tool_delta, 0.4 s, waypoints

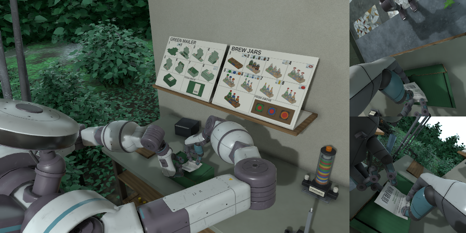R 42 826 1103, -1 100 0, -74 -1 67, 9, tips 24 37 153, 23 78 155, 9 54 93. L -24 806 1036, 56 52 64, 1 -78 62, 11, tips 21 -37 154, 23 -82 155, 9 -55 93. Camera 918, -3 46 89, 100 7 0

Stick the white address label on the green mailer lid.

R497498510501499501503t494499500i498506501m500500500 L507483465501500500499i500503499m500500500
